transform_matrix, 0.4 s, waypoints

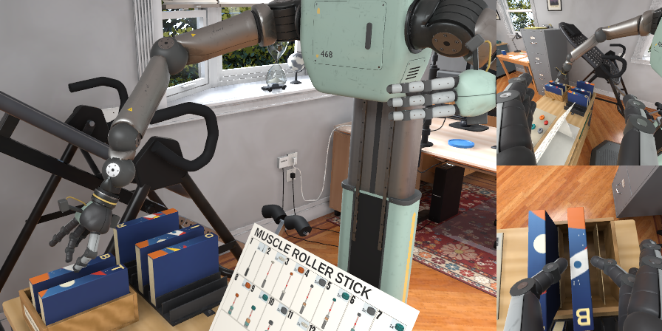R 732 -327 905, 53 -10 -84, -14 -99 3, 33, tips 0 -26 144, 23 89 140, 0 25 146, -23 82 143. L 354 269 1318, 25 -95 -16, -97 -25 -5, 126, tips 0 76 145, 23 -74 147, 0 -74 147, -23 -74 147. Base. Camera 1181 652 1485, -69 -65 -33, -68 73 0
right matrix: 0.833 -0.144 0.534 0.732 -0.106 -0.989 -0.101 -0.327 0.543 0.028 -0.839 0.905; gripper: 0.033; thumb: 0.000 -0.026 0.144; index: 0.023 0.089 0.140; middle: 0.000 0.025 0.146; ring: -0.023 0.082 0.143
left matrix: -0.006 -0.968 0.252 0.354 -0.166 -0.248 -0.955 0.269 0.986 -0.047 -0.159 1.318; gripper: 0.126; thumb: 0.000 0.076 0.145; index: 0.023 -0.074 0.147; middle: 0.000 -0.074 0.147; ring: -0.023 -0.074 0.147
base: 0.000 0.000 0.000

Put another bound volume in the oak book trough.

right matrix: 0.832 -0.144 0.535 0.689 -0.111 -0.989 -0.095 -0.321 0.543 0.020 -0.839 0.932; gripper: 0.040; thumb: 0.000 -0.029 0.145; index: 0.023 0.102 0.130; middle: 0.000 0.027 0.146; ring: -0.023 0.102 0.130
left matrix: -0.007 -0.968 0.252 0.353 -0.167 -0.248 -0.954 0.269 0.986 -0.049 -0.159 1.318
